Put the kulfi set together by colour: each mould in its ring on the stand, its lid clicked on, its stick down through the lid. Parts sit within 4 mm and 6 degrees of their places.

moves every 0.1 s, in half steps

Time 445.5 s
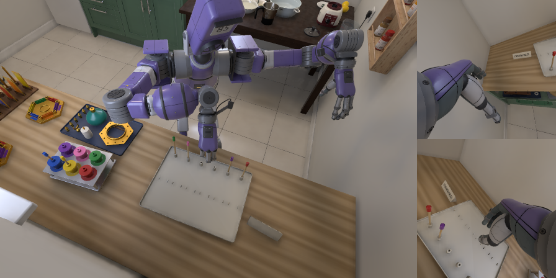C556 R515680359499600501505501400027t515525625i524568626m506568625r490540566e436640378 L623649397500600500484500599096t515512623i521394624m504394625r487393622e627652474

R612498499499486498500
R616498500499484498500
R614498500498484499500
R608504500498484499500e590500505
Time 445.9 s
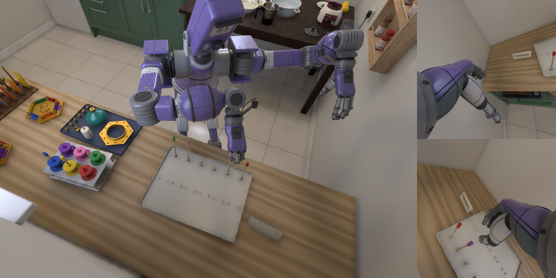C556 R537680359499600500515500401027t515525625i524568626m506568625r490540566e458640376 L623649397500600500484500599096t515512623i521394624m504394625r487393622e627652474

R596514501499486498500e579506508
R568526500499488498500e553510506
R537534498500490500500e527520501
R514522496499492498500e506512498
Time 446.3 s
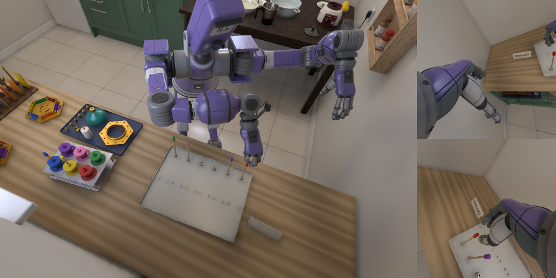C556 R552685359499600500524501403027t515525625i524568626m506568625r490540566e471642378 L623649397500600500484500599096t515512623i521394624m504394625r487393622e627652474

R502510499e499506498
hold
hold
R498526501t500504500i500496500m500498501
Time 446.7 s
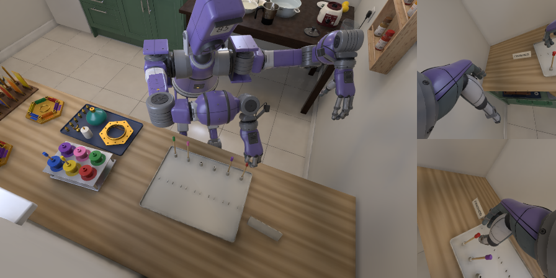C556 R552686359500600500526500403027t515526625i524568626m506568625r490540566e470643378 L623649397500600500484500599096t515512623i521394624m504394625r487393622e627652475

R495550503500502500500t500506500i500494500m500496501
R495556503t500506500i500494500m500495500
R498544501t500505500i500494500m500494500
R500526500t500505500i500494500m500494500
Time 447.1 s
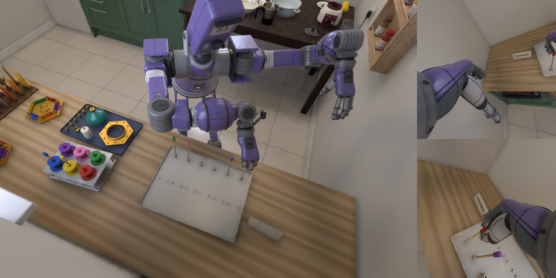C556 R552696359500600500525500403015t515532625i524561626m506563626r490540566e470648377 L623649397500600500484500599096t515512623i521394624m504394625r487393622e627652475

R500510500t500505500i500494500m500494500
Rt500505500i500493500m500494500
Rt500505500i500493500m500494500
Rt500502499i500498499m500498499
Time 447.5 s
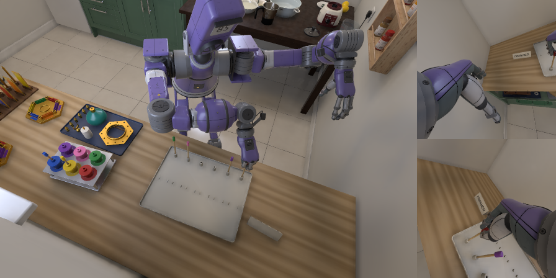C556 R552697359500600500525500403005t515536625i524554627m506557626r490540566e470649376 L623649397500600500484500599096t515512623i521394624m504394625r487393622e627652475

Rt500504498i499499498r500500499
Rm500499498r500500498
Rr500500497
Ri500499500
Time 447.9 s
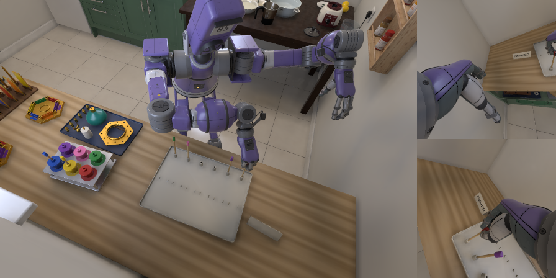C556 R552697359500600500525500403005t515536624i524555625m507557625r490540564e470649376 L623649397500600500484500599096t515512623i521394624m504394625r487393622e627652475

hold
R500498500
R500482500
R500466500
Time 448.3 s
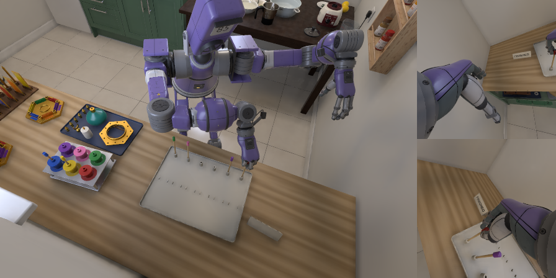C556 R552696359500600500525500403005t515536624i524555625m507557625r490540563e470649377 L623649397500600500484500599096t515512623i521394624m504394625r487393622e627652475

R500460500
R500456500e501472504
R500444500e500466506
R498430501e500458508
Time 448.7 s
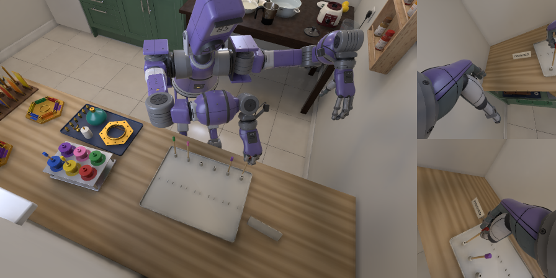C556 R552684359500600500525500403005t515536624i524555626m507557625r490540563e470643377 L623649397500600500484500599096t515512623i521394624m504394625r487393622e627652475

R484418496
R466404490
R437420482
R413446476
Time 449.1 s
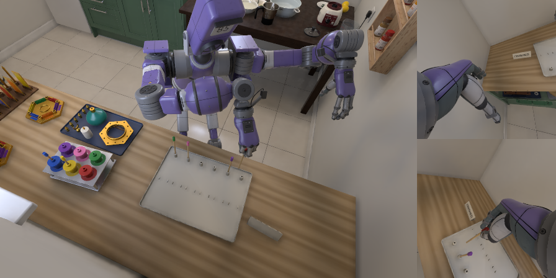C556 R542667356500600500525500403005t515536624i524555626m507557625r490540563e463635378 L623649397500600500484500599096t515512623i521394624m504394625r487393622e627652474

R397472472e402494497
R393490471e397506501
R388498470e394510508
R391502471
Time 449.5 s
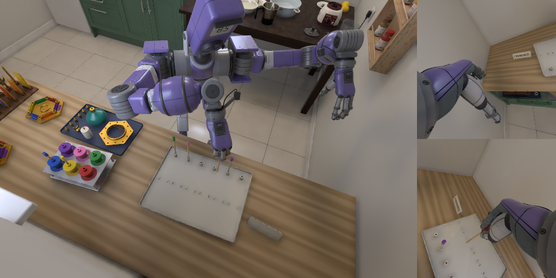C556 R518664350500600500525500403005t515536624i524555626m507557625r490540563e442635379 L623649397500600500484500599096t515512623i521394624m504394625r487393622e627652474

R390502469
R391502471
R387500472
R386500477e408516541
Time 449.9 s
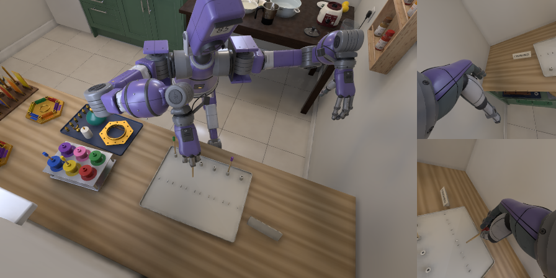C556 R497664344500600500525500403004t515536624i524555626m507557625r490540563e421640384 L623649397500600500484500599096t515512623i521394624m504394625r487393622e627652474

R390502482
R385500488
R386500493
R387500495
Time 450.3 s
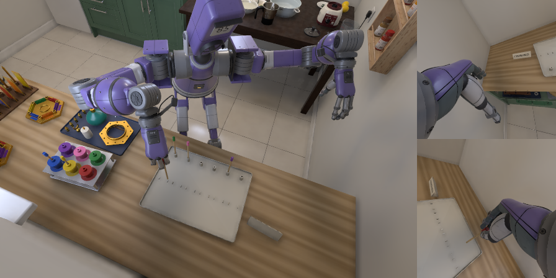C556 R473664342500600500525500403004t515536624i524555626m507557625r490540563e403645395 L623649397500600500484500599096t515512623i521394624m504394625r487393622e627652474

R387500502e433516566
R386502506e436514571
R387500510e445514571
R385500512
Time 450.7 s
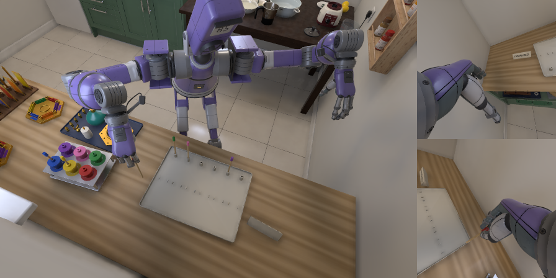C556 R445665343500600500525500403004t515536624i524555626m507557625r490540563e389648409 L623649397500600500484500599096t515512623i521394624m504394625r487393622e627652474

R385500519
R390500521
R389500526
R388500530
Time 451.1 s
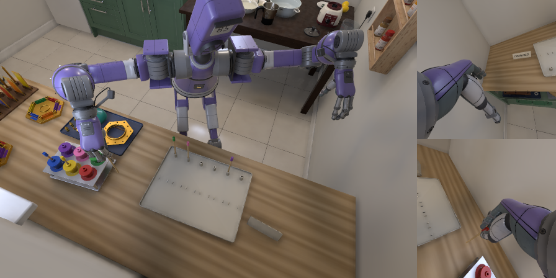C556 R421665348500600500525500403004t515536624i524555626m507557625r490540563e381652425 L623649397500600500484500599096t515512623i521394624m504394625r487393622e627652474

R389500534
R391502534
R397500532t501503500r500501499
R404500530
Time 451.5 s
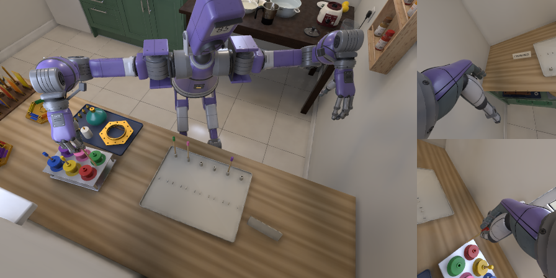C556 R401665354500600500525500403005t515536624i524555626m507557625r490541563e377654438 L623649397500600500484500599096t515512623i521394624m504394625r487393622e627652474

R422500525
R443502518
R473502509
R492500502
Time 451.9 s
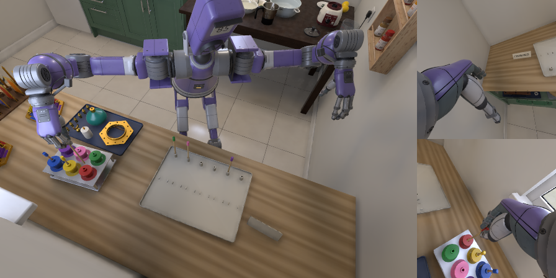C556 R388665358500600500525500403005t516536625i524555626m507557625r490541562e376655444 L623649397500600500484500599096t515512623i521394624m504394625r487393622e627652474

hold
hold
R499502490
R497504480500498500500
R496508478
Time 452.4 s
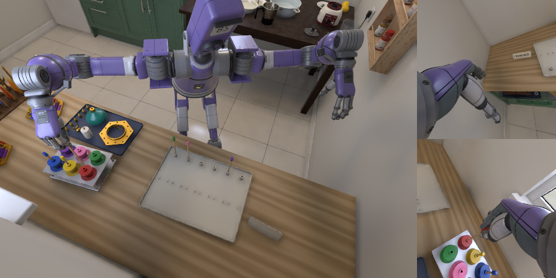C556 R388665356500600500526500403005t516536625i524555626m507557625r490541562e376654442 L623649397500600500484500599096t515512623i521394624m504394625r487393622e627652474

R497508482
R500508492
R499508498
R498510501
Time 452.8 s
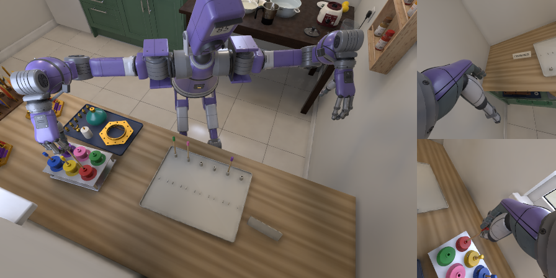C556 R387667354500600500526500403005t516536625i524555626m507557625r490541562e376654441 L623649397500600500484500599096t515512623i521394624m504394625r487393622e627652474

R500510500
R500510500
R500508500
hold
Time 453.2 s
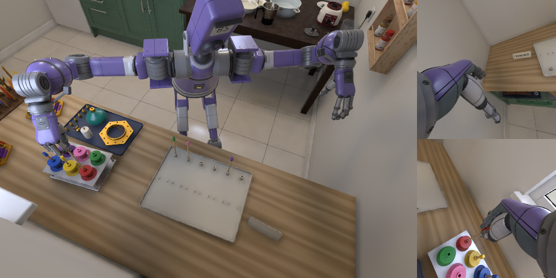C556 R387669353500600500526500403005t516536625i524555626m507557625r490541562e376654442 L623649397500600500484500599096t515512623i521394624m504394625r487393622e627652474

R500502500
hold
hold
R500520500
R501542498
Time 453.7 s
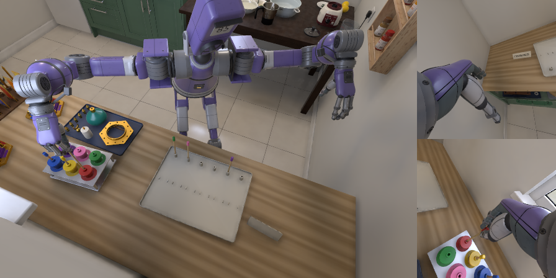C556 R387670353500600500526500403005t516536625i524555626m507557625r490541562e376655442 L623649397500600500484500599096t515512623i521394624m504394625r487393622e627652474

R501556498e496510516
R501558498
R499558498
R499558498
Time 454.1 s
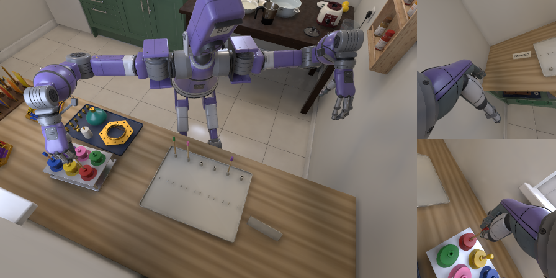C556 R388683353500600500526500403005t516536625i524555626m507557625r490541562e376656446 L623649397500600500484500599096t515512623i521394624m504394625r487393622e627652474

R501550498
R499542498
R499532498
R500520500
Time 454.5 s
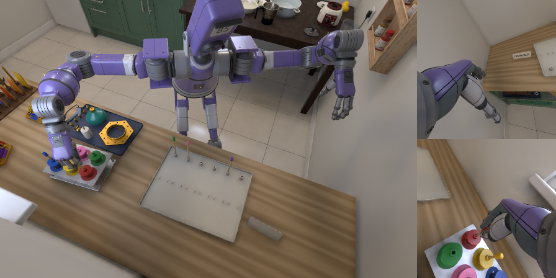C556 R388693352500600500526500403005t516536625i524555626m507557625r490541562e375656448 L623649397500600500484500599096t515512623i521394624m504394625r487393622e627652474

R500510500
hold
hold
hold
Rt500502500i500499500m500499500
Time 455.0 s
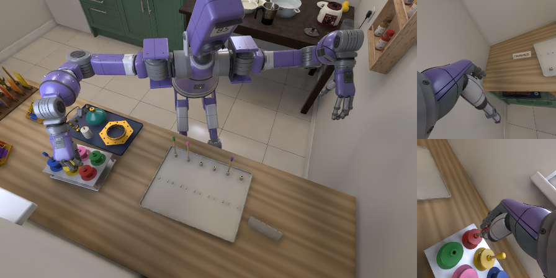C556 R388694352500600500526500403005t516536625i524555626m507557625r490541562e375656448 L623649397500600500484500599096t515512623i521394624m504394625r487393622e627652474

Rt500499500i500499500m500499500
Ri500501500m500501500
Rt500498500i500502500m500502500
Rt500498500i500503500m500503500
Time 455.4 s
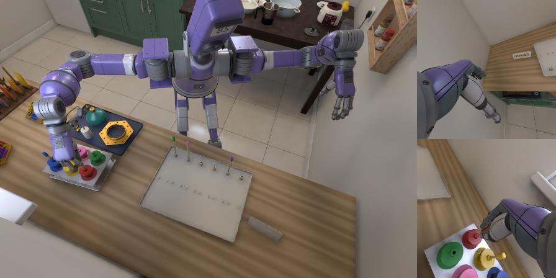C556 R388694352500600500526500403006t516535625i524555626m507558626r490541562e375656448 L623649397500600500484500599096t515512623i521394624m504394625r487393622e627652474

Rt500497500i500504500m500503500
Rt500492500i500510500m500508500r500499502
Rt500492500i500511500m500508500r500499503
hold
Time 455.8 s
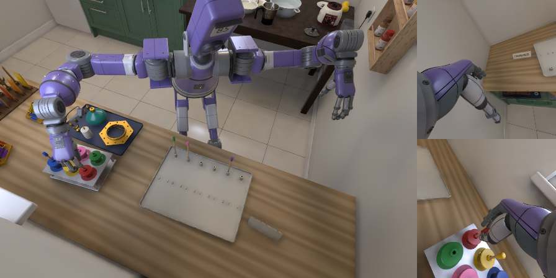C556 R388694352500600500526500403021t515528625i524564626m507565626r490540564e375656448 L623649397500600500484500599096t515512623i521394624m504394625r487393622e627652474

Rr500500502
hold
Rr500500501
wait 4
R500486500
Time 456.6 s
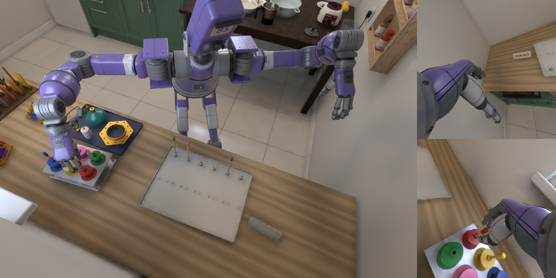C556 R388694352500600500526500403028t515526625i524568626m507568626r490540566e375656448 L623649397500600500484500599096t515512623i521394624m504394625r487393622e627652474

R500462500
R519448501
R549448503500498500500
R578462506
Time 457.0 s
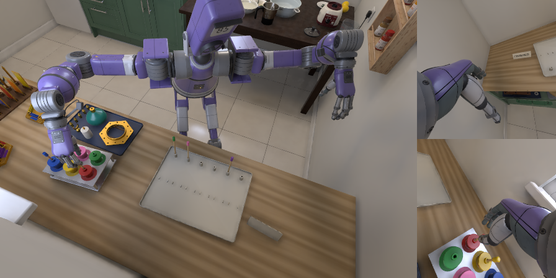C556 R390686353500600500526500403028t515526625i524568626m507568626r490540566e376656446 L623649397500600500484500599096t515512623i521394624m504394625r487393622e627652474

R597480507500498500500
R603494507
R610498508502498499500
R608498508
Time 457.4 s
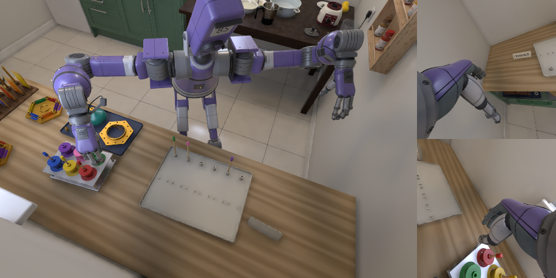C556 R411682354499600500527500404028t515526625i524568626m507568626r490540566e376655442 L623649397500600500484500599096t515512623i521394624m504394625r487393622e627652474

R608498508499496498500
R610498508
R608498508e516494436
R610498508502498499500e522488428 Le500496506
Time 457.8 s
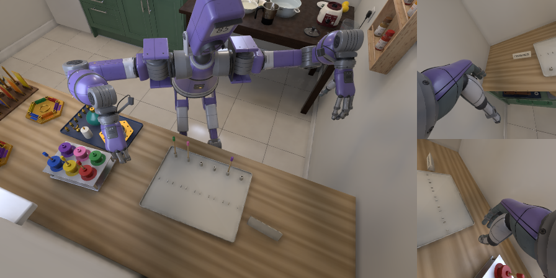C556 R437681356500600500529500404028t515526625i524568626m507568626r490540566e379655430 L623649397500600500484500599096t515512623i521394624m504394625r487393622e627652474

R608498508e531486423
R610496508500498500500e538486417
R608498508e546484415
R608498508500498500500
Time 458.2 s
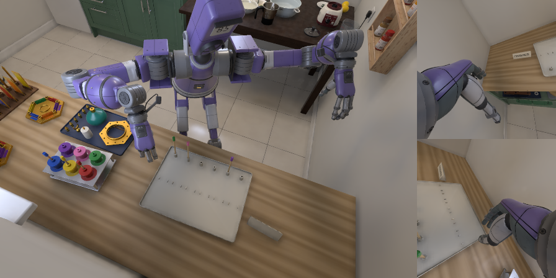C556 R458681358499600500530500405028t515526625i524568626m507568626r490540566e387651412 L623649397500600500484500599096t515512623i521394624m504394625r487393622e627652474

R606496509
R608496508499498498500
R610498508499498498500
R608498508500498500500e588482427
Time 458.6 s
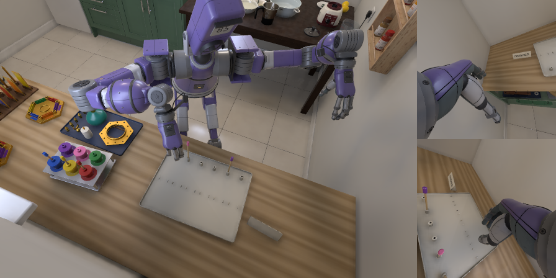C556 R484680360500600500531500405028t515526625i524568626m507568626r490540566e403648394 L623649397500600500484500599096t515512623i521394624m504394625r487393622e627652474

R608498508500498500500e591476436
R606496509500496500500
R608498508
R607498506
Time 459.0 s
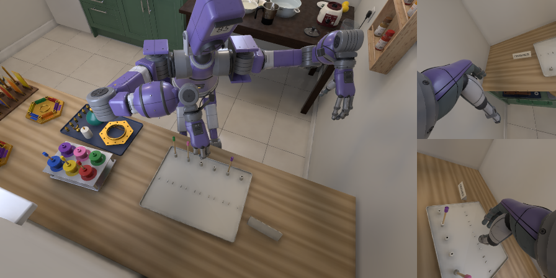C556 R507679362499600500533501406028t515526625i524568626m507568626r490540566e424644381 L623649397500600500484500599096t515512623i521394624m504394625r487393622e627652474

R608498508499498498500e604486470
R604502509e598486480
R598508509499498498500e596492487
R576520506
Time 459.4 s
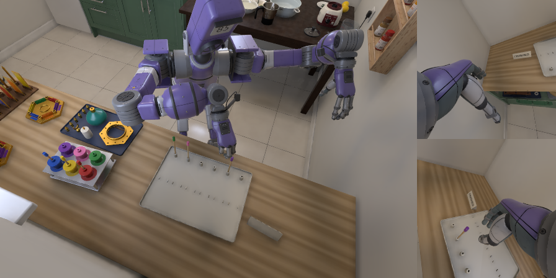C556 R530680364500600501534501406028t515526625i524568626m507568626r490540566e447641376 L623649397500600500484500599096t515512623i521394624m504394625r487393622e627652475

R544530503500498500500
R521528501
R506514500
hold
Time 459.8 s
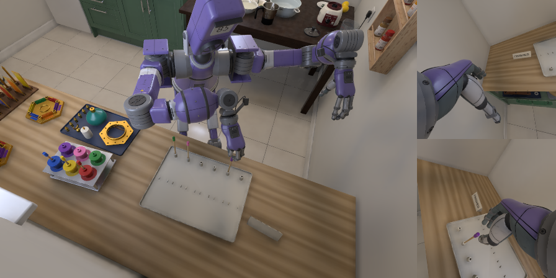C556 R536685364499600501535501406028t515526625i524568626m507568626r490540566e453644376 L623649397500600500484500599096t515512623i521394624m504394625r487393622e627652475

hold
R498516501t500505500i500496500m500496500
R499534502499498498500t500507500i500494500m500494500
R501544502i500494500
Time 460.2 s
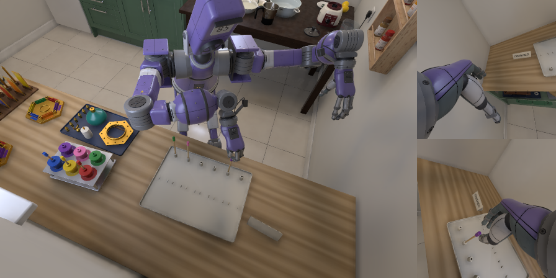C556 R536688365500600500535500406021t515529625i524565626m507565626r490540566e452646375 L623649397500600500484500599096t515512623i521394624m504394625r487393622e627652475

R500548500t500507499i499493499m500494499
R500540500t500506499i499494499m500494499
R498530501t500506500i500494500m500494500
R500516500m500495500e500500500
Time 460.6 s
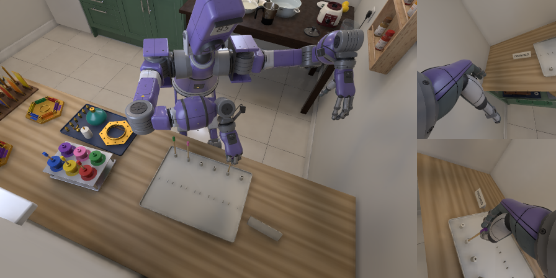C556 R536696365500600500536500407008t515536624i523559625m507559625r490540566e452651375 L623649397500600500484500599096t515512623i521394624m504394625r487393622e627652475

R500506500t499500500i500499500m499500500e504494501
Rt500503498m500500499r500500499
Rr500500498
Rt501506499i499497500m500497500r500500497
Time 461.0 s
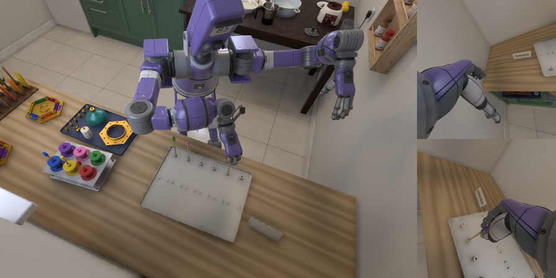C556 R536698365500600500536500407006t515537624i524558625m506557625r490540565e452650375 L623649397500600500484500599096t515512623i521394624m504394625r487393622e627652474

Rt501504499i499496499
hold
hold
R500482500i500497499r500501499
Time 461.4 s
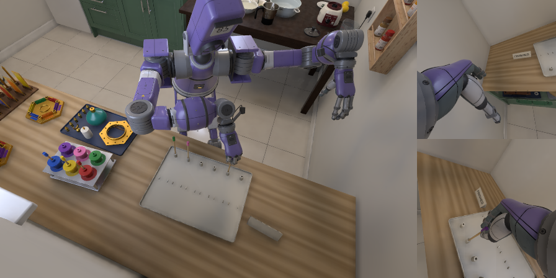C556 R536698365500600500536500407004t515537624i523557626m506556626r490540563e452650375 L623649397500600500484500599096t515512623i521394624m504394625r487393622e627652474

R500466500
R500458500
R500456500
R500446500500504500500
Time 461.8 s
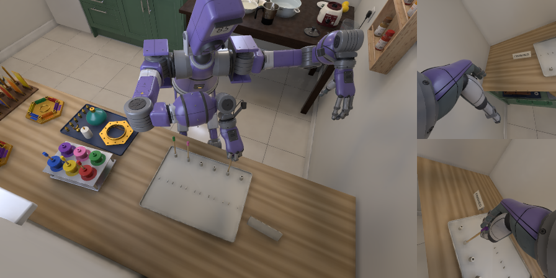C556 R536689365500600500536500407004t515537624i524557626m506555626r490541562e452646375 L623649397500600500484500599096t515512623i521394624m504394625r487393622e627652474

R498432499500508500500
R485416498500512500500e499448511
R466408497500518500500
R438422492500522500500
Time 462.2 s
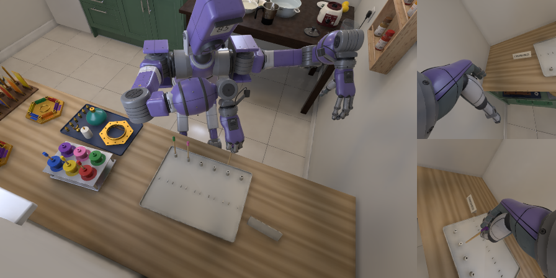C556 R534675364501600500529500404004t515537624i524557626m506555626r490541562e451636377 L623649397500600500484500599096t515512623i521394624m504394625r487393622e627651475

R413444486501524502500
R396470482501524502500e418474520
R388490483500524500500e402476528
R388500485500524500500e406492529
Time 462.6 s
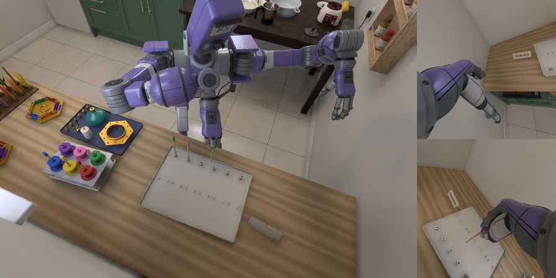C556 R512665361501600500510500400004t515537624i524557626m506555626r490541562e435631381 L623649397500600500484500599096t515512623i521394624m504394625r487393622e627652475

R388500485501524502500e412510528
R388502483501524502500e413516532
R390502482501522502500e417516537
R388500485501522502500e420516542
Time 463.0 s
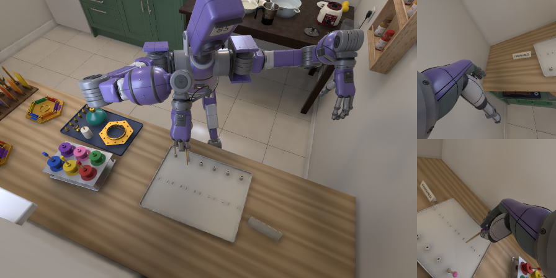C556 R487665357500600500492500400004t515537624i524557626m506555626r490541562e415634388 L623649397500600500484500599096t515512623i521394624m504394625r487393622e627652474

R389500486500524500500e424518547
R387500489500526500500
R384502494501526502500
R385502498501526502500
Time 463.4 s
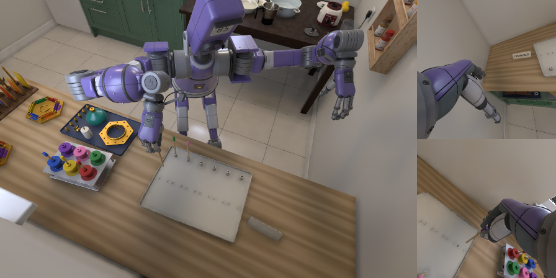C556 R466665355501600500476500403004t515537624i524557626m506555626r490541562e400639399 L623649397500600500484500599096t515512623i521394624m504394625r487393622e627652474

R387500502501526502500
R389500505500526500500
R386500508500528500500e451522565
R385502512501530502500e458518565
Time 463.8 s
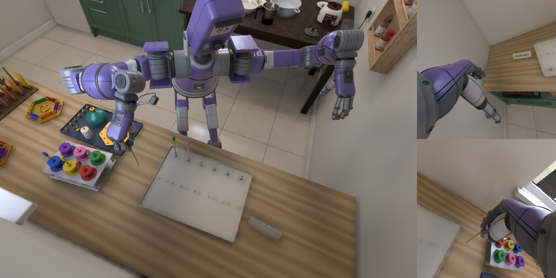C556 R438665356501600500455500411004t515537624i524557626m506555626r490541562e388644412 L623649397500600500484500599096t515512623i521394624m504394625r487393622e627652474

R389500518501530502500
R392502521500530500500
R388502524500530500500
R389500526501532502500
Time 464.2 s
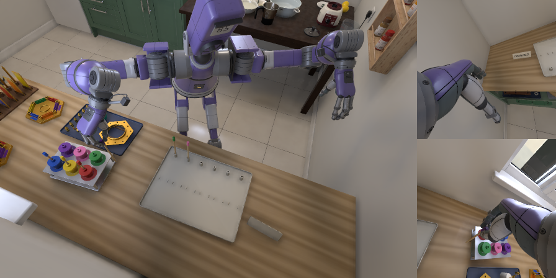C556 R418665359501600500439501421004t515537624i524557626m506555626r490541562e380650426 L623649397500600500484500599096t515512623i521394624m504394625r487393622e627652474

R392500529501532502500
R393500535501532502500
R394502537501532502500
R393502539500532500500
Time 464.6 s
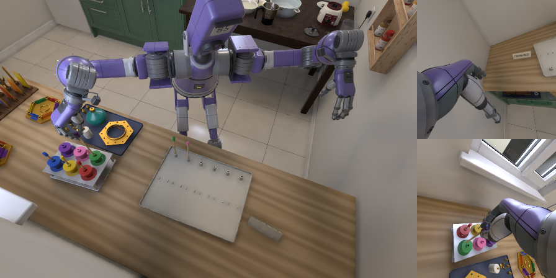C556 R391665367500600500420500440004t515537624i524557626m506555626r490541562e377655438 L623649397500600500484500599096t515512623i521394624m504394625r487393622e627652474

R395502541500532500500
R401500539501532502500
R408500535501528502500
R425500529501522502500
